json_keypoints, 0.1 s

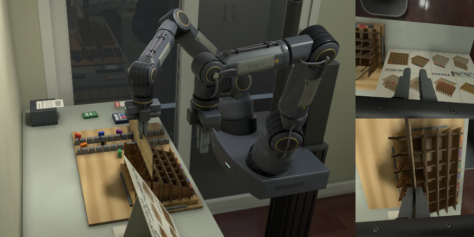R 482 18 215, 0 0 -100, -100 1 0, 3. L 389 333 345, 0 0 -100, 1 100 0, 14. Base. Camera 780 1313 987, -27 -84 -47, -96 29 4
{"right": {"points": [482.0, 18.1, 334.5, 493.0, 17.6, 214.5, 470.1, 17.7, 214.6]}, "left": {"points": [389.4, 332.6, 464.9, 389.3, 349.8, 344.9, 389.1, 315.9, 344.8]}, "base": [0.0, 0.0, 0.000]}

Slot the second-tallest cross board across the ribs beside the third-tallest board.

{"right": {"points": [482.3, 20.2, 327.8, 491.9, 20.2, 207.7, 471.9, 20.3, 207.8]}, "left": {"points": [389.5, 331.9, 464.9, 389.4, 349.4, 345.0, 389.2, 315.4, 344.9]}, "base": [0.0, -0.1, 0.000]}
